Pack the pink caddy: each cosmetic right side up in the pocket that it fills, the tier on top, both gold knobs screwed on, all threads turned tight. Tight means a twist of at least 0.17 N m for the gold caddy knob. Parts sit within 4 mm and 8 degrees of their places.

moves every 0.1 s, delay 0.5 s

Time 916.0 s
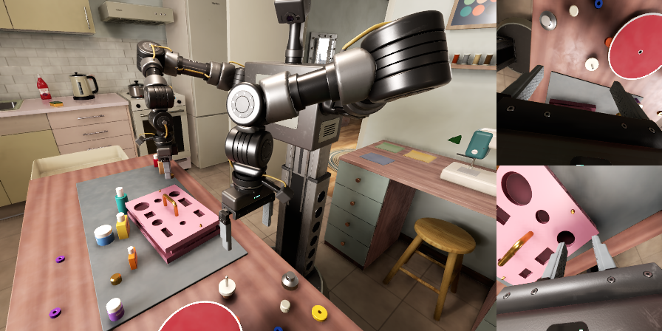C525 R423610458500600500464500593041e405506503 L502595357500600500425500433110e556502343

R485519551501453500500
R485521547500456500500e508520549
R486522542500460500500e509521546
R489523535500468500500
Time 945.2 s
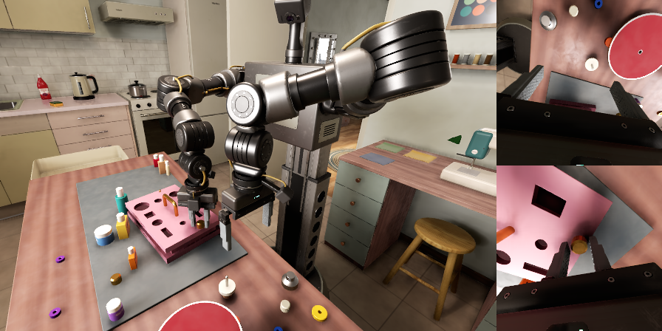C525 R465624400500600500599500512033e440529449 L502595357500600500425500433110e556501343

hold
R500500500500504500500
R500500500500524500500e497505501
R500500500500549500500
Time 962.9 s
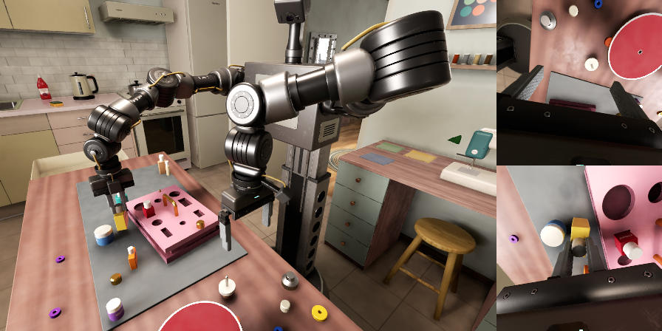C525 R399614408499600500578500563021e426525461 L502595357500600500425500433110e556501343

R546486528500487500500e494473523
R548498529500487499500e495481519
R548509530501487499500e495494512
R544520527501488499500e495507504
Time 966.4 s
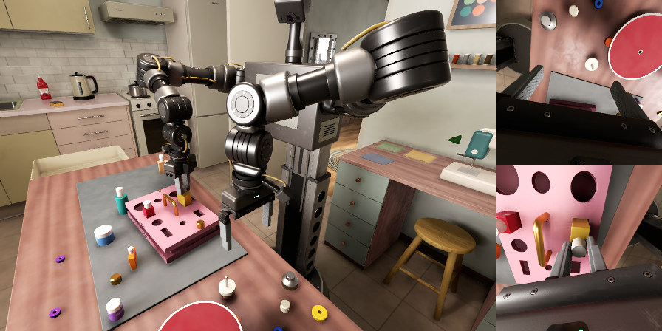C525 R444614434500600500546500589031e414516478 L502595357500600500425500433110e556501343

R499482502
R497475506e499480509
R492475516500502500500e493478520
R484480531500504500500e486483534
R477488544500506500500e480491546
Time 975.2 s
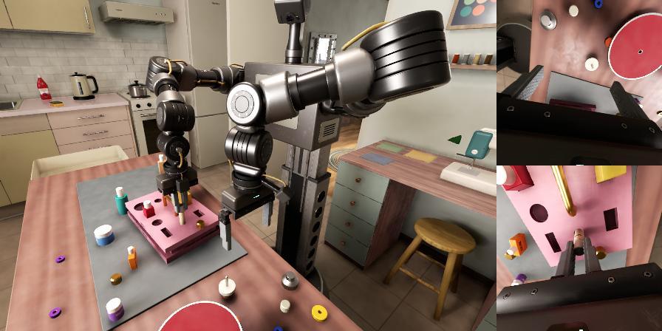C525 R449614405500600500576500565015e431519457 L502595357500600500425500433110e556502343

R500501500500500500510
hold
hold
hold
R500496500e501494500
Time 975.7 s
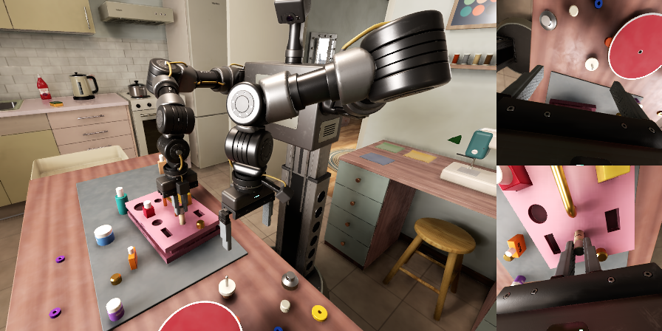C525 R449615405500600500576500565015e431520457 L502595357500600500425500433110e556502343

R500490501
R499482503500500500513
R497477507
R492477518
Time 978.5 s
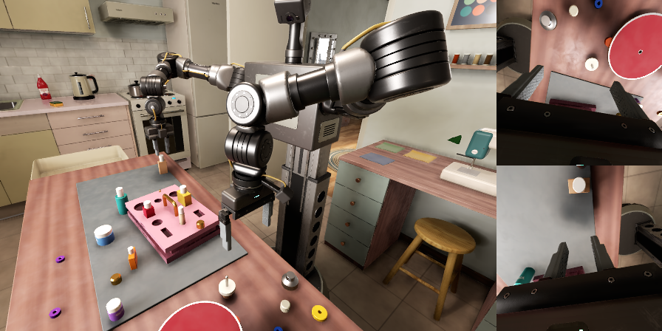C525 R402607505500600500576500565038e406514559 L502595357500600500425500433110e556502343

R492514516
R496509507
R499504502
hold
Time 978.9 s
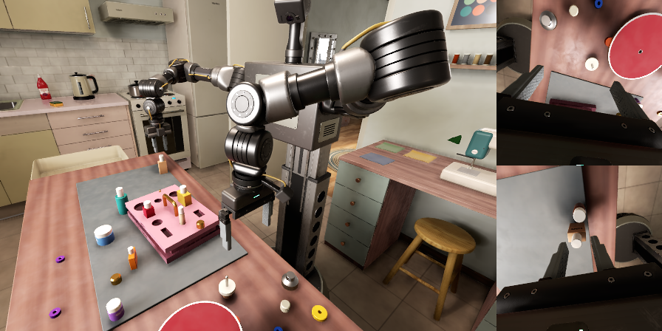C525 R392613527500600500576500565038e414522579 L502595357500600500425500433110e556501343

hold
hold
hold
R500500499
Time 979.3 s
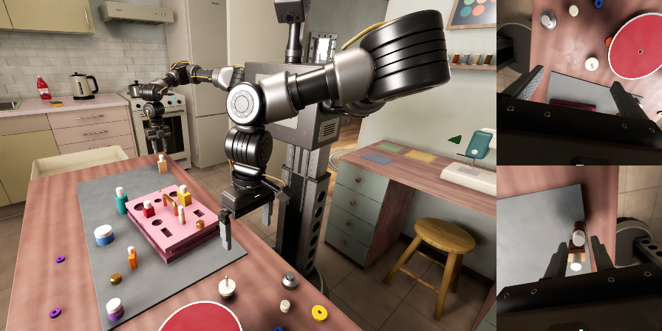C525 R390617531500600500576500565038e416524581 L502595357500600500425500433110e556501343

R500501499
R500503499
R500508500e499505500
R500515500e498508499
R500519501e497510497
R500517500
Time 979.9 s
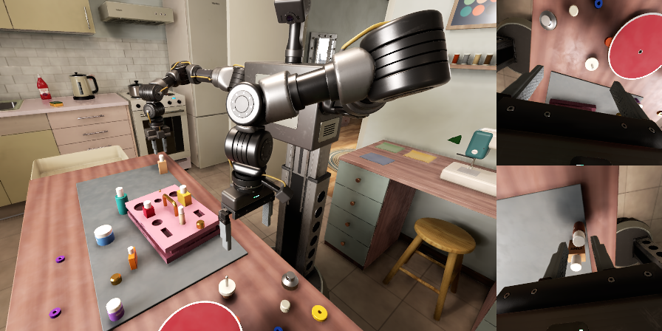C525 R390617531500600500576500565038e416524581 L502595357500600500425500433110e556501343

R500512500
R501506500
hold
hold
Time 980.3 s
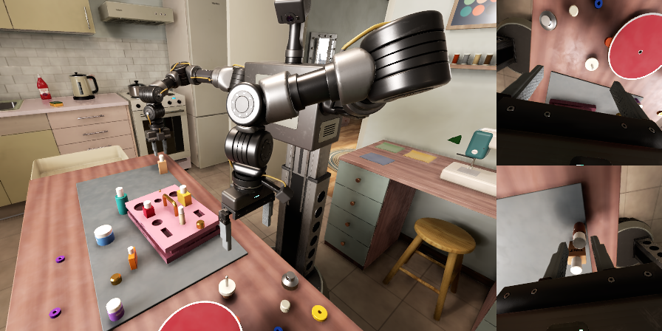C525 R390620531500600500576500565038e415526580 L502595357500600500425500433110e556502343

R500500500500500500480
hold
hold
hold
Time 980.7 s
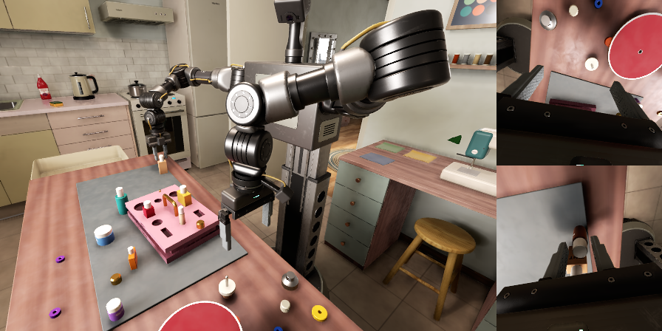C525 R390625531500600500576500565038e414528579 L502595357500600500425500433110e556501343

R500496500
R500489500500500500495
R500477500
R500463500
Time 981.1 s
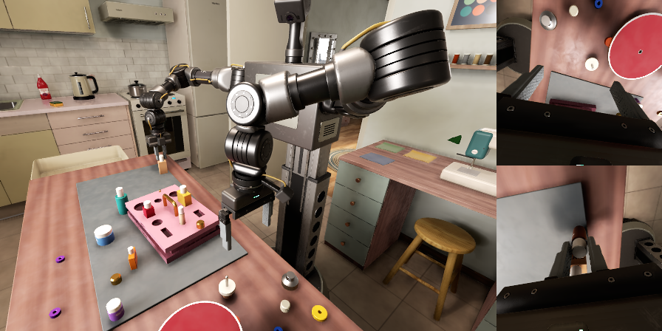C525 R390626531500600500576500565021e414528579 L502595357500600500425500433110e556501343

R501457500
R501461500
R500469499
R500473497e501486499
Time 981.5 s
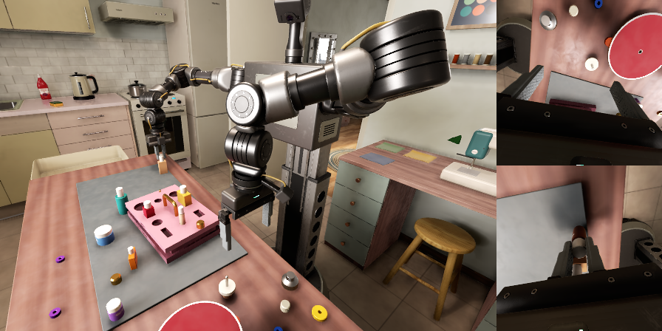C525 R390624531500600500576500565021e415528579 L502595357500600500425500433110e556501343

R504474486e495481490
R508474472e490476481
R514480457e484474469
R517486447
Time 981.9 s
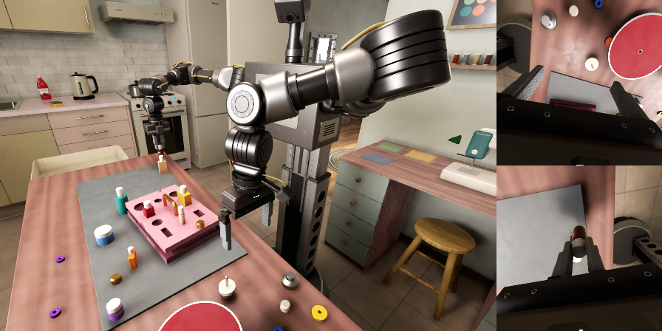C525 R390609531499600500576501565021e417525583 L502595357500600500425500433110e556501343

R518492441
R518496441
R518499442
R518501442
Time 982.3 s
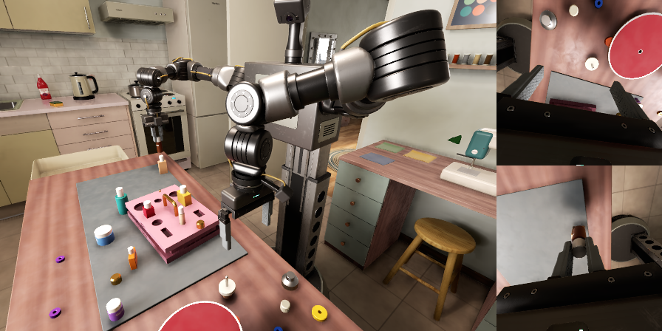C525 R392598524499600500576500565021e414516576 L502595357500600500425500433110e556502343

R518502441e489489441
R518504442e493491441
R518505442e496495440
R518507443e499500441
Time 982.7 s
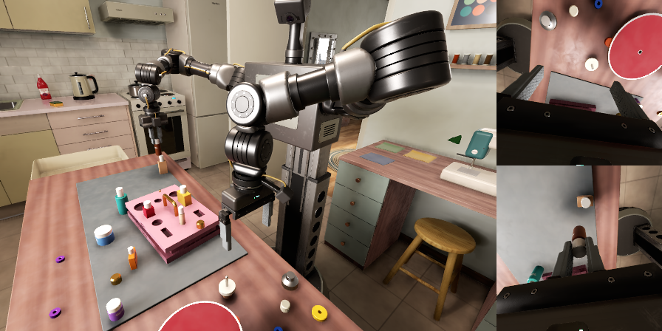C525 R398595504499600501576500565021e408510561 L502595357500600500425500433110e556502343

R518508443e502502441
R517510443e506504440
R517512443
R517515445
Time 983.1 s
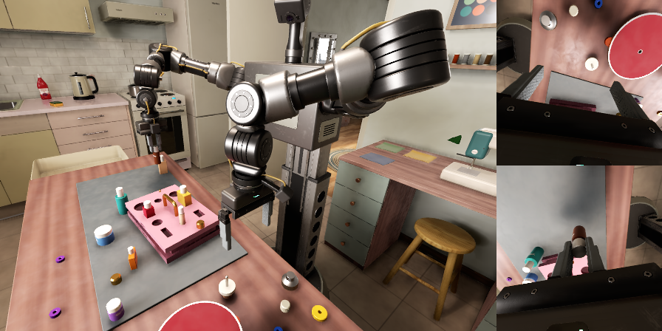C525 R405595481500600501576500565021e403505537 L502595357500600500425500433110e556501343

R515517454
R511519463
R507517477
R503513490
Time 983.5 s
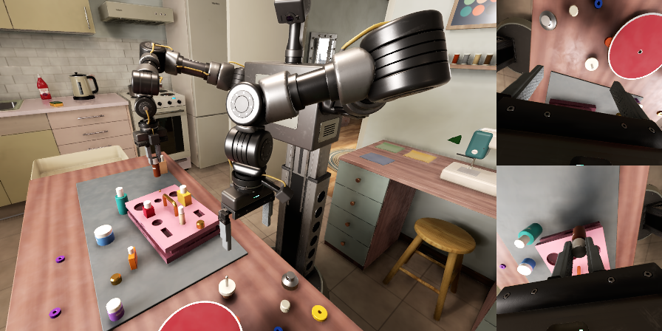C525 R412600455500600501576500565021e404507507 L502595357500600500425500433110e556502343

R501507498
hold
hold
hold
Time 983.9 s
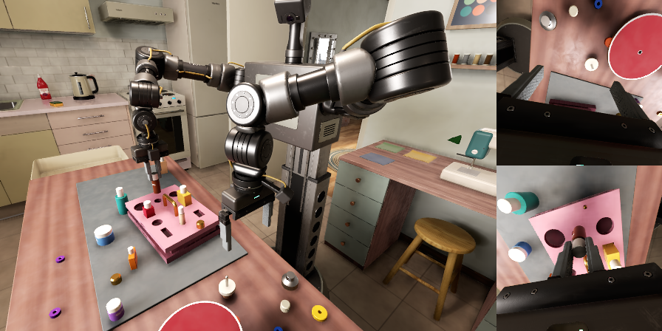C525 R417606439500600501576500565021e407511493 L502595357500600500425500433110e556501343

R500501500
R500503501
R500506501
R500507501
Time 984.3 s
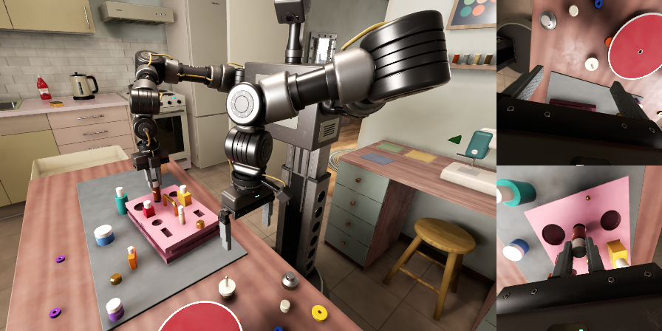C525 R418609436500600500576500565021e408514490 L502595357500600500425500433110e556501343

R500508500
R500508500
R500507500
R500505500
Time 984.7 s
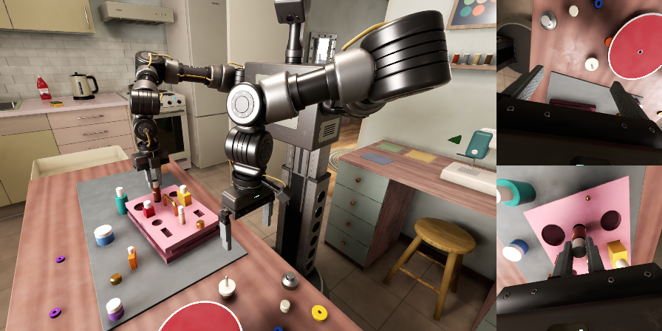C525 R418610436500600500576500565021e408514490 L502595357500600500425500433110e556502343

hold
hold
hold
R500500501500500500510
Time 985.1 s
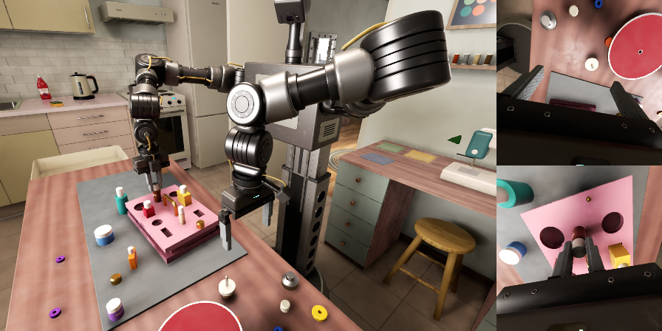C525 R418613436500600500576500565021e408516490 L502595357500600500425500433110e556502343

hold
hold
hold
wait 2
R500497500
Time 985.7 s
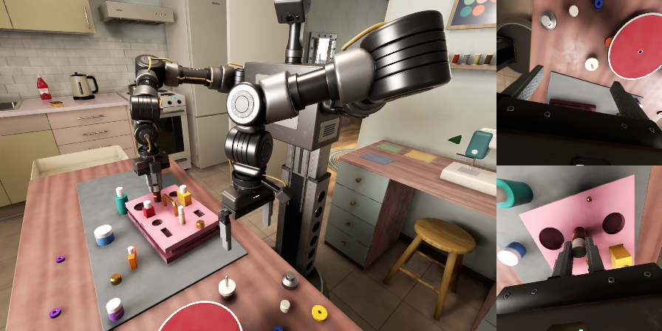C525 R418614436500600500576500565021e408517490 L502595357500600500425500433110e556502343

R500491500e501490501
R500483502500500500505
R499475505
R496474516
R491478531
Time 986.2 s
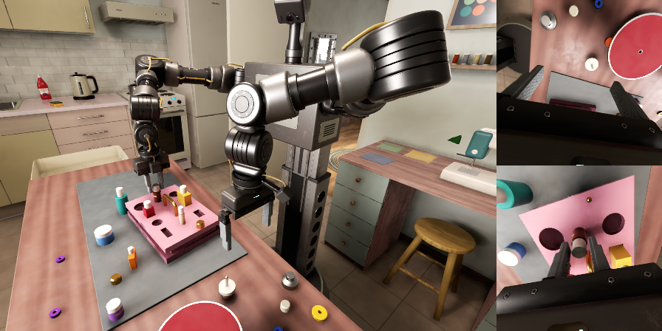C525 R418614436500600500576500565031e408517490 L502595357500600500425500433110e556502343

R486485545
R484491553
R483495556e489494556
R484498556e492497556
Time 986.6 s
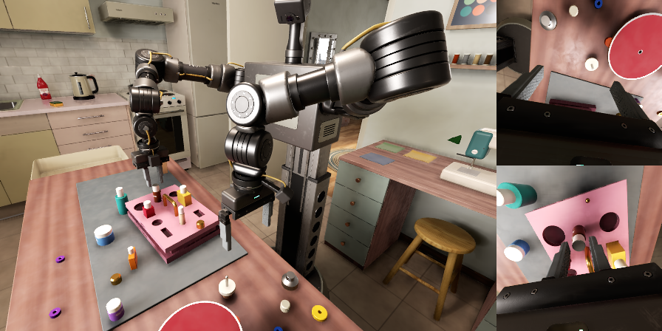C525 R417606439500600500576500565036e407511493 L502595357500600500425500433110e556502343

R484499555e495499556
R485501555
R484502555
R483505556
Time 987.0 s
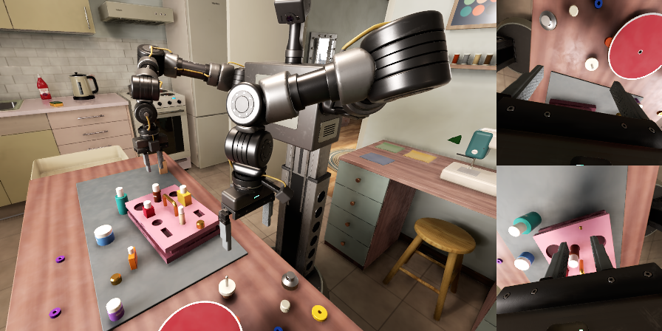C525 R412601458500600500576500565036e403508513 L502595357500600500425500433110e556502343

R483506555
R484508554
R484510554e513511553
R485512553
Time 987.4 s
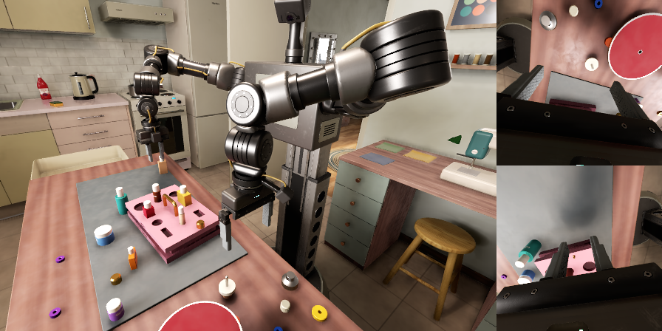C525 R406601480500600500576500565036e402509536 L502595357500600500425500433110e556501343

R486514548
R488516540
R491517529
R495515516
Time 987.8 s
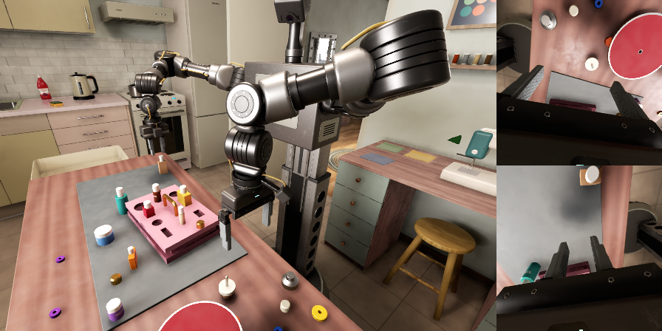C525 R399605502500600500576500565036e406514558 L502595357500600500425500433110e556501343

R498510506
hold
hold
hold
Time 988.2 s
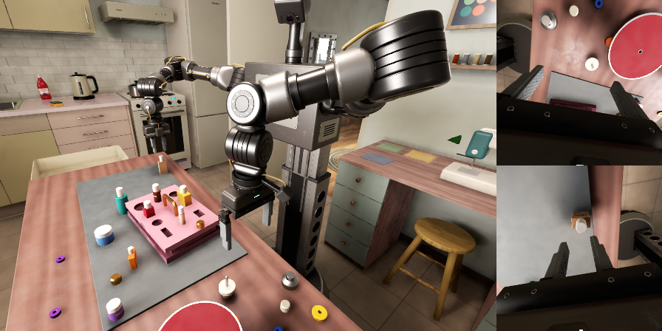C525 R395610518500600500576500565036e410518570 L502595357500600500425500433110e556502343

hold
hold
hold
R501500499
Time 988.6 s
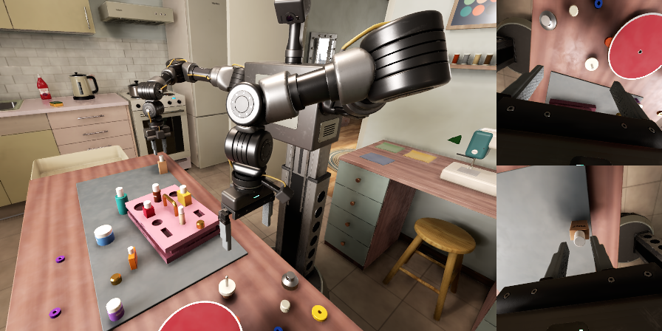C525 R394613520500600500576500565036e411521573 L502595357500600500425500433110e556502343

hold
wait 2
R500502500
R501505500
R501511500
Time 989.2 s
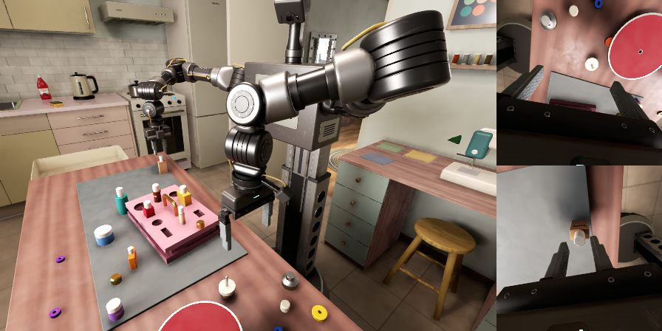C525 R394613520500600500576500565036e411521573 L502595357500600500425500433110e556502343

R500517500
R500519500
R500516500
R500509500
hold
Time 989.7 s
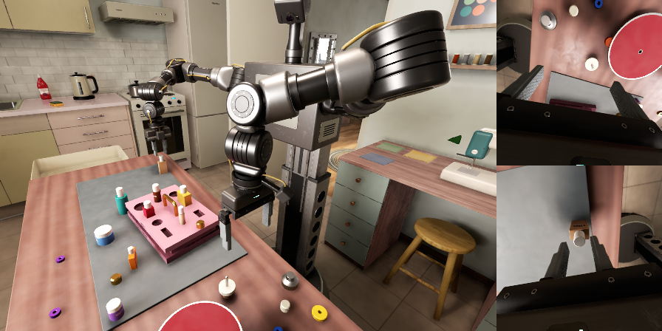C525 R394615520500600500576500565036e411521573 L502595357500600500425500433110e556502343

hold
R501499500500500500480
hold
R500500500
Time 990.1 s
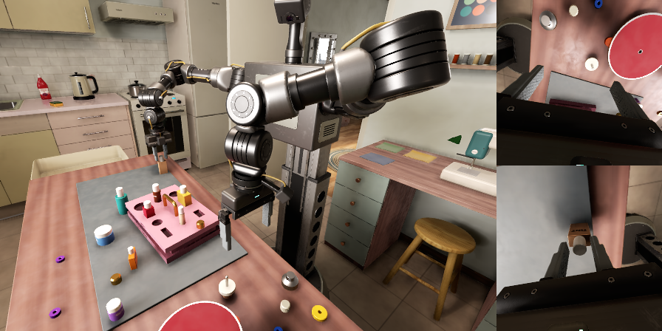C525 R394621520500600500576500565036e410523571 L502595357500600500425500433110e556502343

hold
R500499500500500500494
R501494499
R502487496500498500500
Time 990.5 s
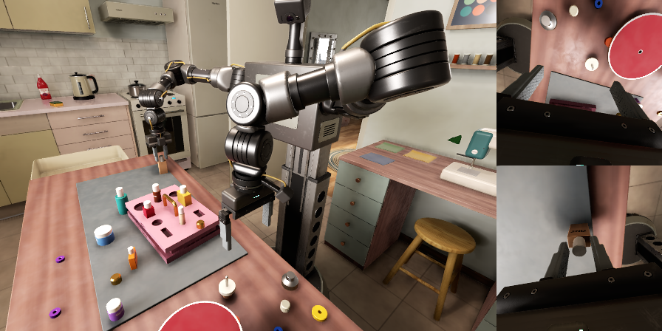C525 R394622520500600500576500565033e410524571 L502595357500600500425500433110e556502343

R508479487500493500500
R515472477500488500500
R522470468500484500500
R525471462500481500500
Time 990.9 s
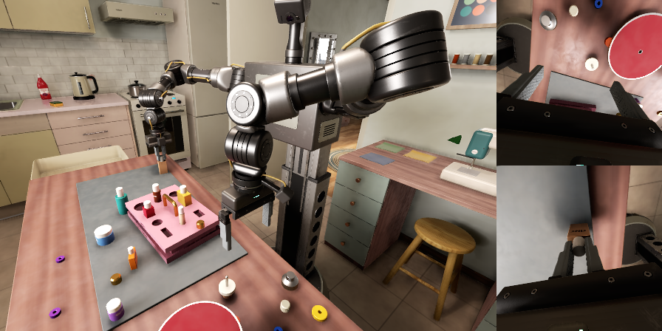C525 R394621520500600500576500565019e410524571 L502595357500600500425500433110e556502343

R526474460500480500500
R526475459500480500500
R526477460500480499500
R526479460500480499500
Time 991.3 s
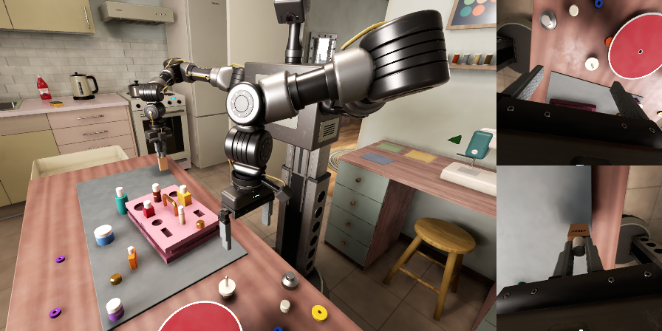C525 R398613514499600500568500573019e409521569 L502595357500600500425500433110e556502343

R526481460500480499500
R527481459500480500500e497479454
R527482459500479500500e501474452
R526483460500479500500e506470451
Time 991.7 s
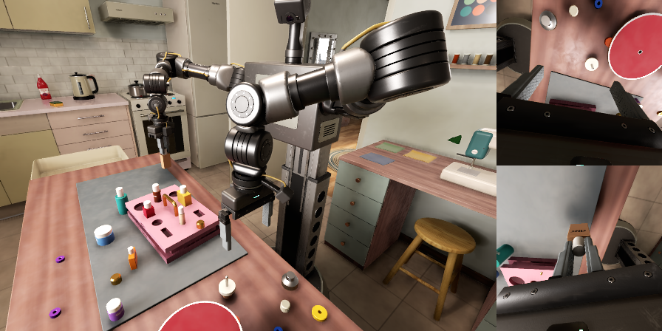C525 R408602498499600500545500589019e405514557 L502595357500600500425500433110e556502343

R526485460500480499500e508474453
R526486459499480500500e510480454
R527487459499480500500
R526488461500480500500
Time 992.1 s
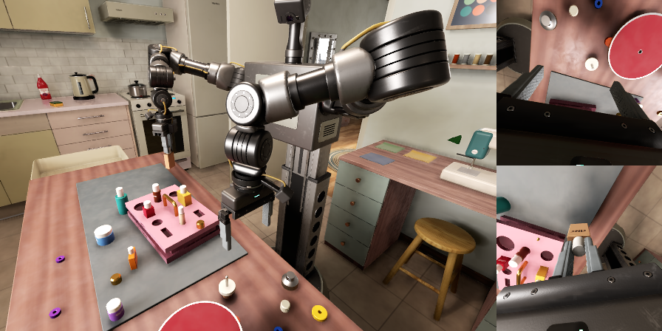C525 R420594480499600500515500599019e403504534 L502595357500600500425500433110e556501343

R526490461500480499500
R526492460500480499500
R526494460499480500500
R527495459499480500500e520492457
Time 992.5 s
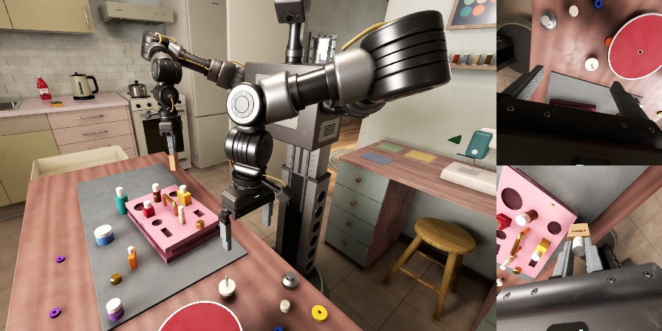C525 R430588463499600500487500599019e407495514 L502595357500600500425500433110e556502343

R526498460499480500500
R526501460500480500500
R526507460500480500500
R526513460500480500500
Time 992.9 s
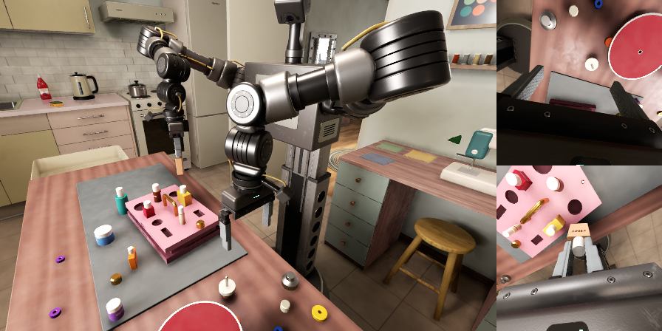C525 R439585449500600500463500593019e411493501 L502595357500600500425500433110e556502343

R524524463499481500500
R521533468499484500500
R514538479499489500500
R508537488499494500500
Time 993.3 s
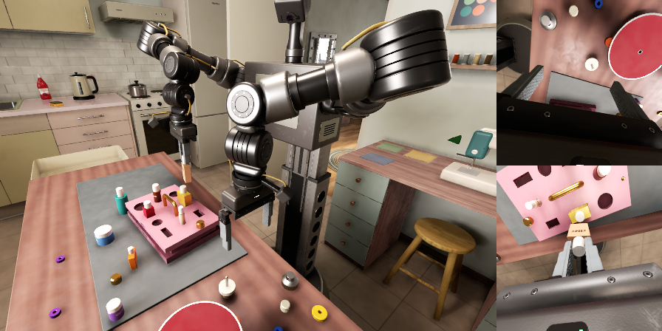C525 R451585431500600500436500577019e421491479 L502595357500600500425500433110e556501343

R502528496
R500518500500499500500
R499508501
hold
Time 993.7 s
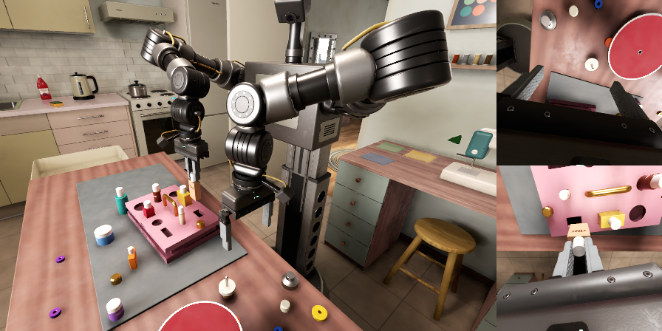C525 R459597418500600500421500561019e429500465 L502595357500600500425500433110e556501343

hold
hold
hold
R500499501
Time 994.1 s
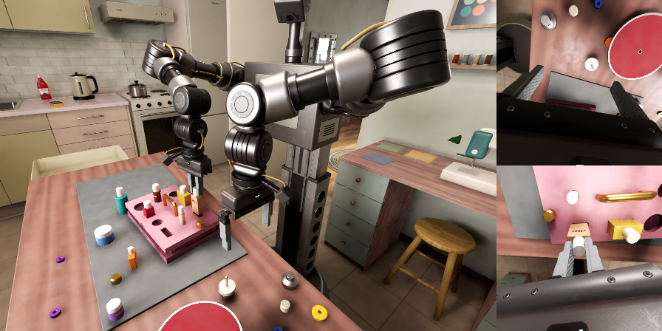C525 R460606417500600500419500559019e429507462 L502595357500600500425500433110e556501343

R500499501
R500499501
hold
hold
R500501501
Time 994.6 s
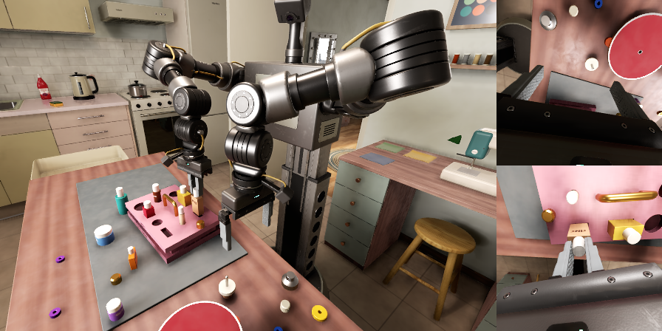C525 R460606417500600500419500559019e429507462 L502595357500600500425500433110e556501343

R501503501
R501506501
R500508501
R500508501
R500507501
R500506500
R500505500
